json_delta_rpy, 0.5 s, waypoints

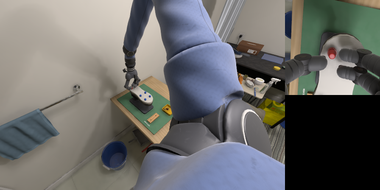R 683 -613 174, 0 0 -100, -1 -100 0, 16, tips 0 -20 158, 15 19 161, -15 18 160. Base. Head -50 44. Camera 110 -72 848, 46 -55 -70, -76 -65 0

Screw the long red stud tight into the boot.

{"arm": {"position": {"x": 0.4, "y": -1.7, "z": -2.5}, "rotation": {"roll": 0.1, "pitch": 0.0, "yaw": 19.7}, "thumb": {"thumb_x": 0.0, "thumb_y": -0.3, "thumb_z": 1.0}, "index": {"index_x": 0.0, "index_y": -0.3, "index_z": -0.1}, "middle": {"middle_x": 0.0, "middle_y": 0.1, "middle_z": 0.1}}, "base": {"forward": 0.5, "left": -0.1, "turn_left": 0.0}}
